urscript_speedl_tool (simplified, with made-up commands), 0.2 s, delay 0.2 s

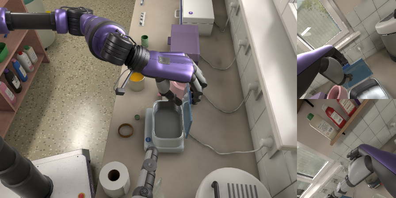R 86 510 167, 49 17 86, 83 23 -51, 168, tips 26 -18 216, 37 182 218, 7 183 219, -22 184 213, -49 181 180. L 143 745 567, 36 93 -1, -93 36 1, 34, tips 26 -50 218, 37 -110 219, 7 -111 219, -22 -111 213, -48 -115 191. Camera 1002, 0 79 61, 100 0 0

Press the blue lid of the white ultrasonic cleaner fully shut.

right: speedl(in_tool([0.000, 0.000, 0.000, 0.00, 0.00, 0.00]), a=5)
right: rq_move(0)
right: set_thumb([0.000, 0.000, 0.000])
right: set_index([0.000, 0.000, 0.000])
right: set_middle([0.000, 0.000, 0.000])
right: set_ring([0.000, 0.000, 0.000])
right: set_little([0.000, 0.000, 0.000])
left: speedl(in_tool([-0.002, 0.138, -0.014, 0.10, 0.00, 0.03]), a=5)
left: rq_move(216)
left: set_thumb([0.000, -0.006, 0.000])
left: set_index([0.000, 0.000, 0.000])
left: set_middle([0.000, 0.000, 0.000])
left: set_ring([0.000, 0.000, 0.000])
left: set_little([0.000, 0.000, 0.000])
